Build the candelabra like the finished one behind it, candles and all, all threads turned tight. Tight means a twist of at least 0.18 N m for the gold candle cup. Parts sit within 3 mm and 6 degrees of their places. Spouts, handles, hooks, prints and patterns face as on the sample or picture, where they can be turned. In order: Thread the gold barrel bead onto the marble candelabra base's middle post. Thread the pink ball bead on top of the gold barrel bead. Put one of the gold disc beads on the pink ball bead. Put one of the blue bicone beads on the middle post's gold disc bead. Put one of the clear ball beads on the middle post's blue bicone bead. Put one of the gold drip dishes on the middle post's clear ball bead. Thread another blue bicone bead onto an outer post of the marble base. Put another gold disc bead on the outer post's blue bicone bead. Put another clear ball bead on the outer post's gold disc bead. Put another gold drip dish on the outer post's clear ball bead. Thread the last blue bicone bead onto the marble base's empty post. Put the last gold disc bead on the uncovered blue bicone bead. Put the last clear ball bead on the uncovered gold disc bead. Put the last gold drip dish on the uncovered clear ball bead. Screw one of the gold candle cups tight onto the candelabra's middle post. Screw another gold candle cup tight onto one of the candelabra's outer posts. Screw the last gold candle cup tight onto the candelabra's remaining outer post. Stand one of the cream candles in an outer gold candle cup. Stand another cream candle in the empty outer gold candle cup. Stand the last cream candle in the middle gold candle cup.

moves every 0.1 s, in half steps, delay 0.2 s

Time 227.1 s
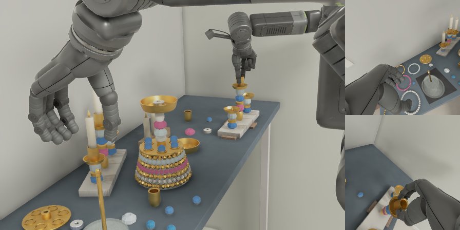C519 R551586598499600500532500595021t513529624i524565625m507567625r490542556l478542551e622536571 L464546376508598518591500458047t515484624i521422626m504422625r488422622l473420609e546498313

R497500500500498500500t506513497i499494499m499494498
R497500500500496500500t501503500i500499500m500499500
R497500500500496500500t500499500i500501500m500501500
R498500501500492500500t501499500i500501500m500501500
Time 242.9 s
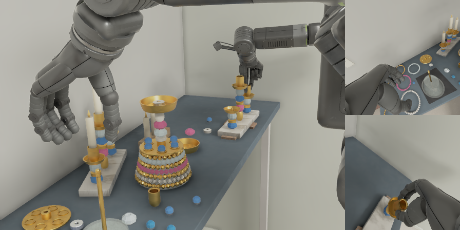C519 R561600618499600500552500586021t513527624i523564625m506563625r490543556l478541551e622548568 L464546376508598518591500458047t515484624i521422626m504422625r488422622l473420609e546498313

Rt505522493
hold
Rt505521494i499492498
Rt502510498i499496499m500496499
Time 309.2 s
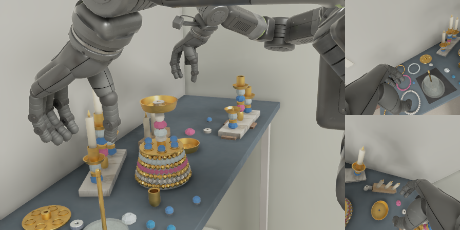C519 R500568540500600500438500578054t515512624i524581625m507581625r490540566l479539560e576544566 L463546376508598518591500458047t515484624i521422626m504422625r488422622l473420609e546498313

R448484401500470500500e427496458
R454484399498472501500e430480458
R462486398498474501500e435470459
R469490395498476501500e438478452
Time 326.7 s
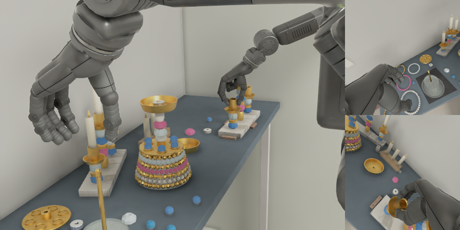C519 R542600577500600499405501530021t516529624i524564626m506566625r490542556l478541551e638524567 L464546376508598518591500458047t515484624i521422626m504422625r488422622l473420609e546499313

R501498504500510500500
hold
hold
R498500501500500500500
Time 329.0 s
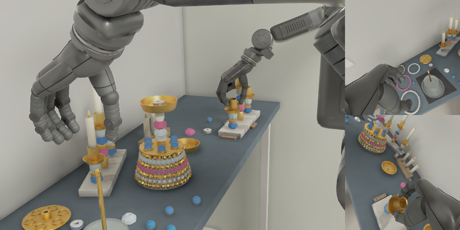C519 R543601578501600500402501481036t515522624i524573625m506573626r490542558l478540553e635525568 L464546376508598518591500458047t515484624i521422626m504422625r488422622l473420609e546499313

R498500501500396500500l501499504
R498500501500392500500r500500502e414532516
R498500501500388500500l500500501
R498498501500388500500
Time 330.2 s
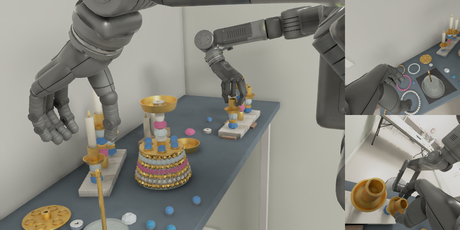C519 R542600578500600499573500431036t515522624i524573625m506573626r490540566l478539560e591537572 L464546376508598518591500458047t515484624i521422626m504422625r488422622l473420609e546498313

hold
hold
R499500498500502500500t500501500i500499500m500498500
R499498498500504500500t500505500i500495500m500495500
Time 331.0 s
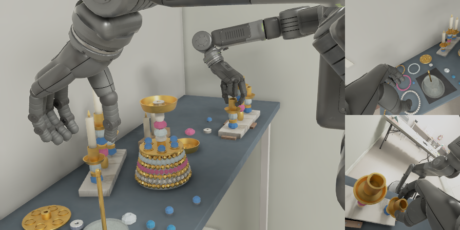C519 R542600578500600500576500435027t515526624i524568625m506568626r490540566l478539560e591537572 L464546376508598518591500458047t515484624i521422626m504422625r488422622l473420609e546498313

R501500502501576502500t501508498i499498499m499497498r500500498l500500499e538496506
R500500500501594502500t502515496i499495498m499494497r500500497l501500497
R502500499500604500500t502519494i499492497m500491496
R502500499498606501500t501519494i499492498r500500497l501501497
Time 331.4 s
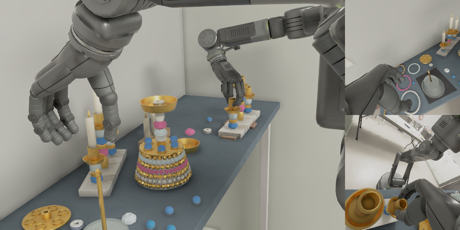C519 R542601578500600501543501410024t515527624i523566625m506566625r490541565l478539559e595537572 L464546376508598518591500458047t515484624i521422626m504422625r488422622l473420609e546499313

R502498499498604501500t501520494i499491498m500490497r500500497
R500498497500606500500l501500498
R500498497501604502500r500500497l500500498
R499500498501604502500l500500498
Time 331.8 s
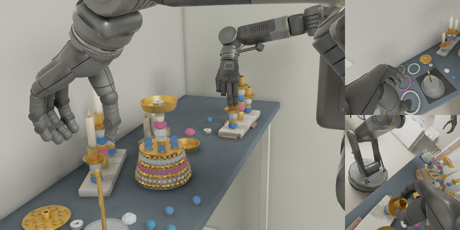C519 R542601578501600500469500405022t515528624i524565625m506565625r490540561l479540556e611536573 L464546376508598518591500458047t515484624i521422626m504422625r488422622l473420609e546499313

R499500498501602502500
R499500498501600502500t503520494r500501497l500501498
R499500498500588500500
R499500498500572500500
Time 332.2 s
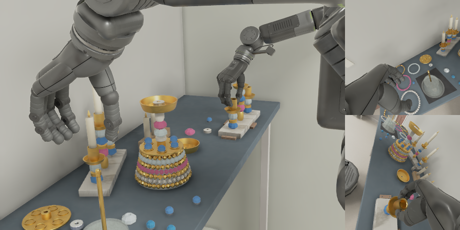C519 R542601578501600500413501451022t514528624i524565625m506565625r490540559l479540553e628529570 L464546376508598518591500458047t515484624i521422626m504422625r488422622l473420609e546499313

R499500498500562500500r500501499l500501499
R499500498500560500500
R499500498500560500500
R499500498500558500500m499490496r500501499
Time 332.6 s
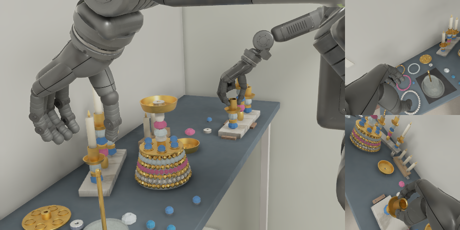C519 R542601577501600500400501501021t515529624i524565625m506565625r490542557l478541551e636524567 L464546376508598518591500458047t515484624i521422626m504422625r488422622l473420609e546499313

R497500500502556499500
R497500500502536499500
R497500500503514500500
hold
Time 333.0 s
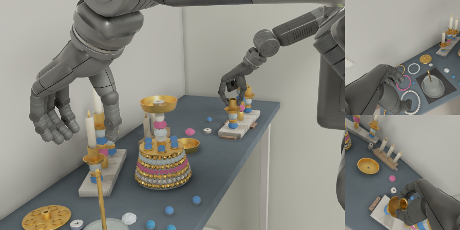C519 R542601577500600499408500540021t515529624i524565625m505565625r490543556l478542551e637524567 L464546376508598518591500458047t515484624i521422626m504422625r488422622l473420609e546499313

hold
R497500500499498498500t502514496i499493498m500492497
R497500500499492498500t501505499i500498499m500497499
R500500500499472498500t500499500i500501500m500501500
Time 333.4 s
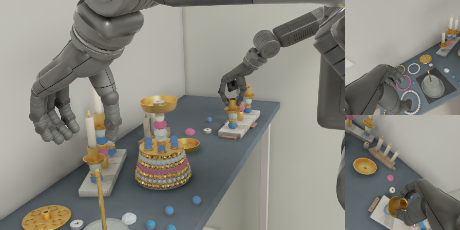C519 R542601577500600500409500542021t515529624i524565625m505565625r490543556l478542551e637524567 L464546376508598518591500458047t515484624i521422626m504422625r488422622l473420609e546499313

R500500500500452500500t500499500
R498500501500442500500t500498500i500502500m500502500
R498500501502442499500t500498500i500502500m500502500
R498500501500442500500t500495500i500505500m500505500r500499501l500499501
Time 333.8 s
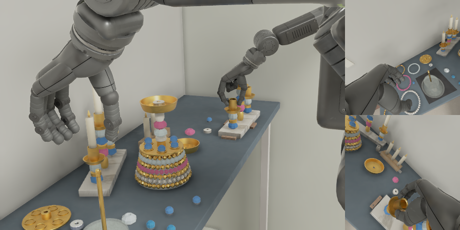C519 R542601577500600500402500520025t515527624i524567625m505567625r490543556l478542551e637523567 L464546376508598518591500458047t515484624i521422626m504422625r488422622l473420609e546499313

R497500502500438500500i500504500r500497503l500500503
R497498502500428500500m501503500r500498506l500499503
R497498500500420500500l501497504
R497498500498410501500r500500503l501498505
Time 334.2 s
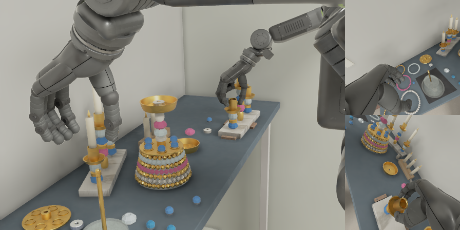C519 R542601578501600500403501477034t515522624i524571625m505572625r490540558l478541553e635525568 L464546376508598518591500458047t515484624i521422626m504422625r488422622l473420609e546499313

R497500502498398501500r500500502
R497500502500390500500r500500502l500501503
R498500501502386499500r500500502l500500502e403538512
R498500501502384499500r500500502
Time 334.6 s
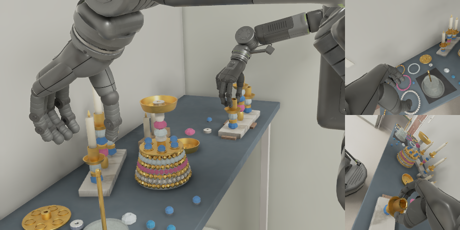C519 R542601578500600500438499421035t515522624i524572625m506572625r490540563l479539558e624532571 L464546376508598518591500458047t515484624i521422626m504422625r488422622l473420609e546499313

R498500501502386499500r500500502
R498500501500386497500e406514497
R500500503503384498500
R500498503502406499500
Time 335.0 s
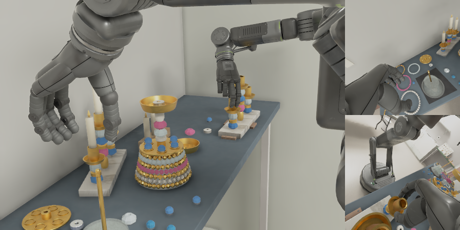C519 R541601578499600499515499401035t515522624i524572625m506572625r490540565l478539560e605539572 L464546376508598518591500458047t515484624i521422626m504422625r488422622l473420609e546499313

R501500502502450499500
R501500502502484499500
R501500502
R501500502502500499500
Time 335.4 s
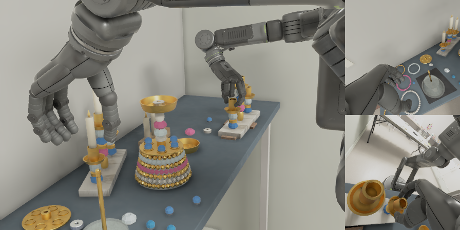C519 R541601578499600499563500423035t515522624i524572625m506572625r490540566l478539560e593540571 L463546376508598518591500458047t515484624i521422626m504422625r488422622l473420609e546499313

Rt500505500i500496500m500495500
R500500500502504499500
R502500499500506500500i500496500m500495500
R502500499500506500500t500504500i500496500m500495500
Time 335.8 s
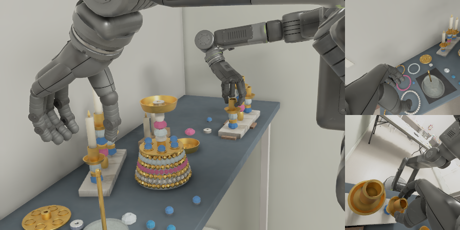C519 R542601578500600500564500423031t515524624i524570625m506570626r490540566l478539560e593540571 L464546376508598518591500458047t515484624i521422626m504422625r488422622l473420609e546499313

R503498500500516500500i500496500
R502498499500536500500t500502499i499500500m500498499
R500500500500564500500t501510497i499498499m500495497r500500498l501500498
R500500500500592500500t502519494i499494498m500492496r500500497e559492505
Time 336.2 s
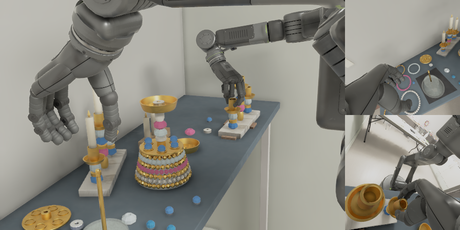C519 R542601578500600500556500417025t515526625i524565625m506566626r490540566l478539560e594540572 L464546376508598518591500458047t515484624i521422626m504422625r488422622l473420609e546499313

R502498499501610502500t502521494i499492498m499490496l501500497
R502498499501616502500i499492498r500500497
R502498499498618501500i499492498r500500497l501500497
R502498499498618501500r500500497
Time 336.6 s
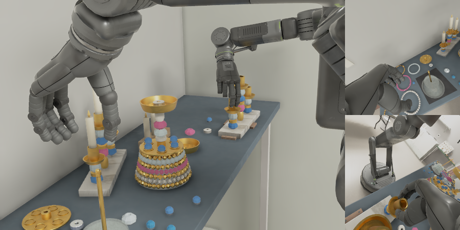C519 R542601578500600501492501400022t515528624i523565625m506565625r490540563l479539557e605539572 L463546376508598518591500458047t515484624i521422626m504422625r488422622l473420609e546499313

R499498498501616502500r500500497l500500498
R499498498501608502500r500500497l500500498
R499498498501598502500
R499498498501584502500r499501498l500501498
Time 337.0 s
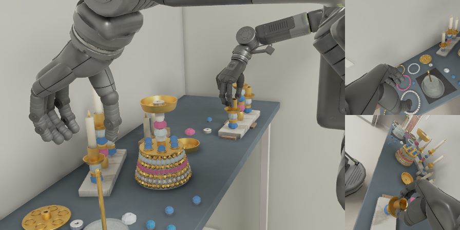C519 R542601577501600500421501439021t515529624i524565625m505565625r491540559l479539554e625532571 L464546376508598518591500458047t515484624i521422626m504422625r488422622l473420609e546499313

R499500498501568502500
R497500500500560500500
R497498500500558500500
R497498500500558500500t501512497i499494499m501492498r500502499l500501499
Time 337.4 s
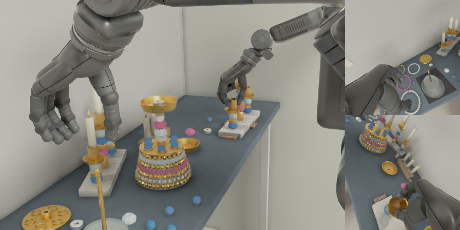C519 R542601577500600500400500491021t515529624i524565625m505566625r490540557l479540552e635525568 L464546376508598518591500458047t515484624i521422626m504422625r488422622l473420609e546499313

R497500500500560500500
R498500501500560500500t502513496i499494498m500492497l500501499
R498500501500556500500t502516495i499493497m499491496r500501499
R498498501500536500500t502518494i499492497m499490496l500501500
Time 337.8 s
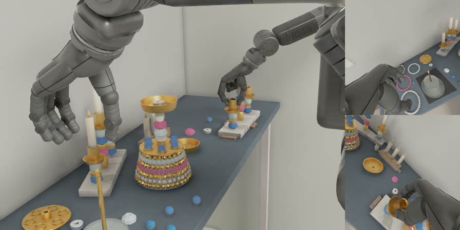C519 R542601577500600500405500532022t514528624i524565625m507566626r490542556l478541551e637523567 L464546376508598518591500458047t515484624i521422626m504422625r488422622l473420609e546499313

hold
hold
Rt501512497i499494499m500493498
hold
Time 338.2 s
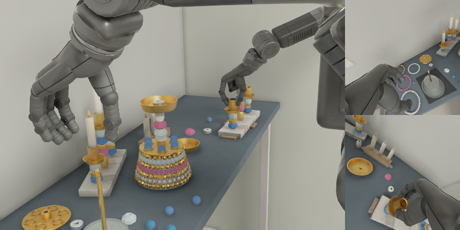C519 R542601577500600500414500551021t515529624i524565625m506565625r490543556l478542551e636524567 L464546376508598518591500458047t515484624i521422626m504422625r488422622l473420609e546499313

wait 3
R498498501
hold
hold
R498498501500498500500t500507498i499497499m500496498
R498498501500492500500t500501500i500501500m500500501
R500498500500472500500t500499500m500501500
R500498500500452500500t500499500i500502500m500502500
R498500501500442500500t500498500i500502500m500502499
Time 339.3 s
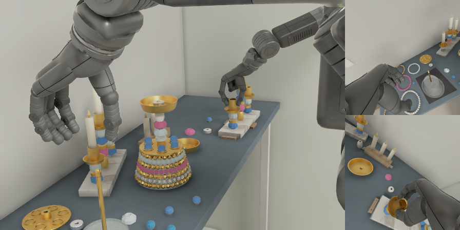C519 R542601577500600500413500549023t515527624i524566625m506566626r490543556l478542551e636524567 L464546376508598518591500458047t515484624i521422626m504422625r488422622l473420609e546499313

R498500501500442500500t500497500i500502500m500502500
R498500501500440500500t500496500i500504500m500505500r500499504l501498502
R498500501500440500500m500504500l500499503
R498500501500434500500r500498507l501498505
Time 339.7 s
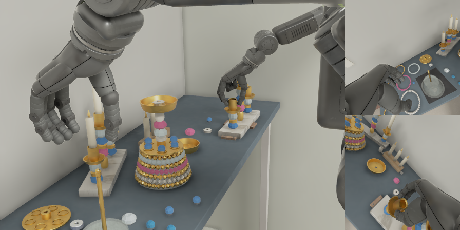C519 R542601577500600500401500514028t515525624i524568625m506568626r490543556l478542551e637523567 L464546376508598518591500458047t515484624i521422626m504422625r488422622l473420609e546499313

R497500500500430500500t500499500r500499504
R497498500500424500500t500499500r500500504
R497498500500410500500r500500502l500500502e443532518
R497500500499394498500r500500502
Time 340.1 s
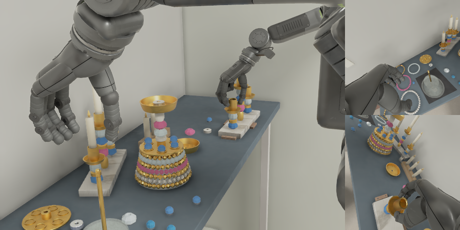C519 R542601578500600500405500469035t515522624i524572625m506572626r490541562l479540556e633526568 L464546376508598518591500458047t515484624i521422626m504422625r488422622l473420609e546499313

R495498504500388500500r500500502l500500502
R498502501499386498500r500500502
R498500501500388500500
R498500501502388499500l501500501
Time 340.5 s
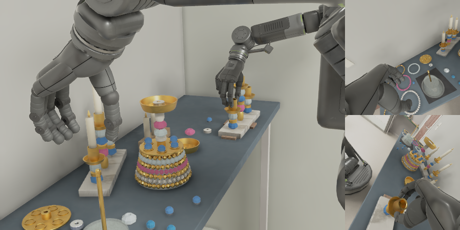C519 R542601578500600500448500415035t515522624i524572625m506572626r490541565l478539558e619534572 L464546376508598518591500458047t515484624i521422626m504422625r488422622l473420609e546499313

R500500503502388499500
R501500502503398498500e428506495
R501500502503436498500
R501500502502476499500
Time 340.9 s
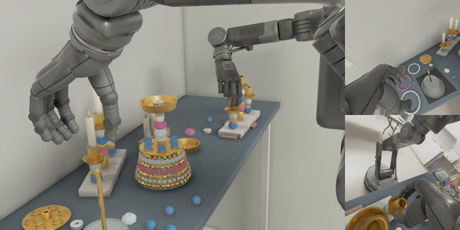C519 R541600578499600499525499403035t515522624i524572625m506572626r490541566l479539559e600540572 L464546376508598518591500458047t515484624i521422626m504422625r488422622l473420609e546499313

R501500502
hold
hold
hold
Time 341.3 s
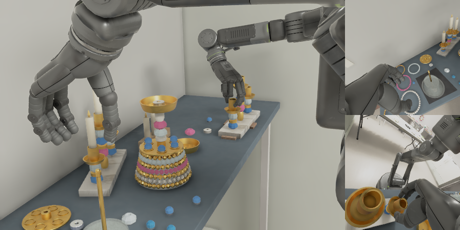C519 R542600578500600500551500414035t515522624i524572625m506572626r490541566l479539559e595540572 L464546376508598518591500458047t515484624i521422626m504422625r488422622l473420609e546498313

R500502500
R502502499
hold
hold
Rm500499500
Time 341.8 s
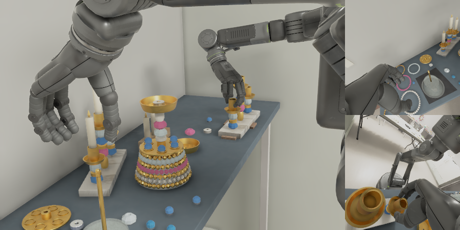C519 R542601578500600500551500414035t515522624i524572625m506572626r490541566l479539559e595540572 L464546376508598518591500458047t515484624i521422626m504422625r488422622l473420609e546498313

R500500500500502500500t500505500i500496500m500495500
R500500500500504500500
R500500500500506500500i500496500m500494500
R500498497500510500500t500504500i500496500m500495500
R500498497500528500500i500496500
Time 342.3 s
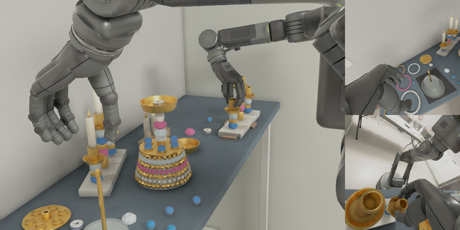C519 R542601578500600500550500413028t515525624i524569625m506569626r490541566l479539559e595540572 L464546376508598518591500458047t515484624i521422626m504422625r488422622l473420609e546498313

R500500500500550500500t500504499i500499500m500498499
R500500500500576500500t501513496i499497498m500495497r500500497l500500498
R500500500500596500500t502520494i499493498m500491496
R502498499500606500500t502520494i499492498m500491496r500500497l500500497e590474501
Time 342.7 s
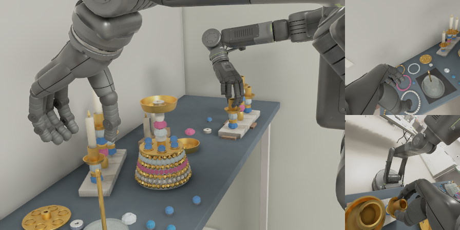C519 R542601577500600500532500405024t515526625i524565625m506565626r490541566l479539559e599540572 L464546376508598518591500458047t515484624i521422626m504422625r488422622l473420609e546498313

R500498497500608500500t502520494i499491498m500490496r500500497
R500498497501610502500r500500497l501501498
R500498497501608502500r500500497l501501498
R499498498500600503500r500500497l500501498
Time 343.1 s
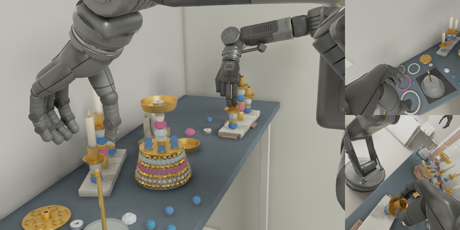C519 R542601577501600500461501408022t515528624i524564625m506565625r490541562l479539556e616536572 L464546376508598518591500458047t515484624i521422626m504422625r488422622l473420609e546499313

R500498500498596501500
R500498500500584500500r500501497l500500498
R499500498501572502500
R499500498501562502500m499489496l500501498
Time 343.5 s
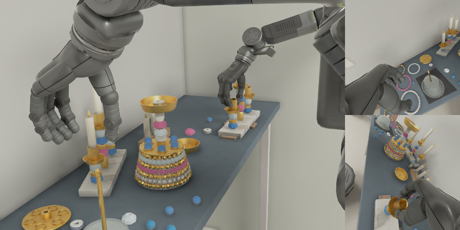C519 R542601577501600500409501458021t515528624i524564625m506565625r490541559l479541554e631528569 L464546376508598518591500458047t515484624i521422626m504422625r488422622l473420609e546499313

R499498498500558500500r499501499
R499500498500558500500
R499500498502558499500
R499498498502558499500
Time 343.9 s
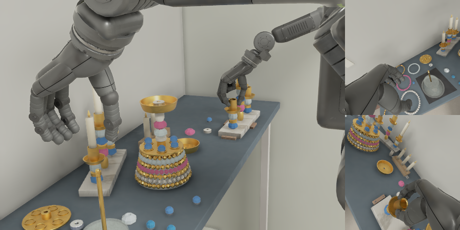C519 R542601577500600500400500504021t515529624i524564625m506565625r490542557l478541552e637524567 L464546376508598518591500458047t515484624i521422626m504422625r488422622l473420609e546499313

R497498500502552499500
R498498501501532502500
R498498501
hold
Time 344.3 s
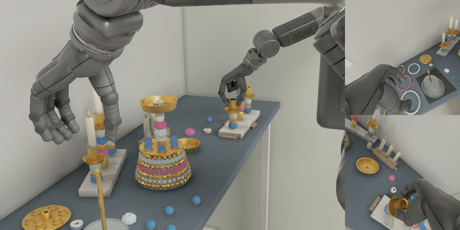C519 R542601577500600500410500543021t515529624i524564625m505565625r490542557l478542552e637524567 L464546376508598518591500458047t515484624i521422626m504422625r488422622l473420609e546499313

hold
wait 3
R496496501
hold
hold
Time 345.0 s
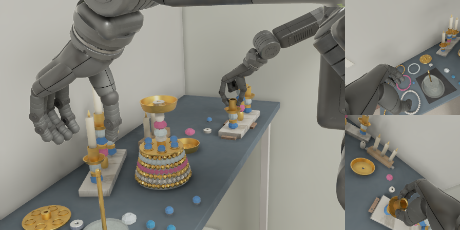C519 R542601577500600500412500547021t515529624i524564625m505565625r490542557l478542552e637524567 L464546376508598518591500458047t515484624i521422626m504422625r488422622l473420609e546499313

hold
R499498498500498500500t502513496i499494498m500493497r500501499
R499498498500492500500t500503500i500499500m500498500r500500499
R499498498499472498500t500499500i500501500m500501500r500499500
R500498500499452498500t500499500i500501500m500501500r500500501
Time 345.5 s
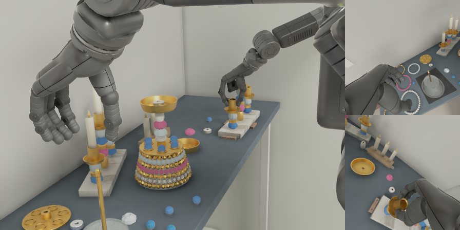C519 R542601577500600500411500546022t515528624i524565625m505565625r490543556l478542551e637524567 L464546376508598518591500458047t515484624i521422626m504422625r488422622l473420609e546499313

R500500500500442500500t500498500i500502500m500502500
R500500503500442500500t500498500i500502500m500502500
R500500503500442500500t500496500i500505500m500505500r500499502l500499501
R498498501500438500500t500496500r500500502l500500503
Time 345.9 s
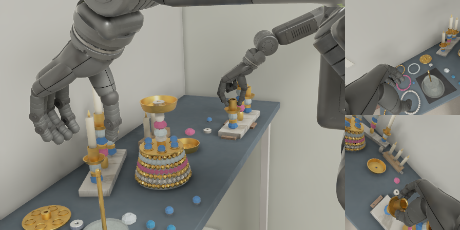C519 R542601577500600500401500515027t515526624i524567625m505568626r490542557l478542551e637523567 L464546376508598518591500458047t515484624i521422626m504422625r488422622l473420609e546499313

R497500500500430500500m501503499r500498506l500499503
R497500500500424500500r500499505l501497504
R497498502500418500500m501500500r500500504l501498504
R497498502500406500500r500500502l501499503e435540517
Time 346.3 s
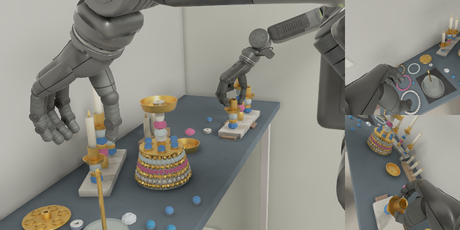C519 R542601577500600500405500469035t515522624i524571625m506572625r490541561l478541554e634526568 L464546376508598518591500458047t515484624i521422626m504422625r488422622l473420609e546499313

R497500502500394500500r500500502
R497500502500388500500r500500502l500500502
R498502501499386498500r500500502e402534508
R498500501502388499500
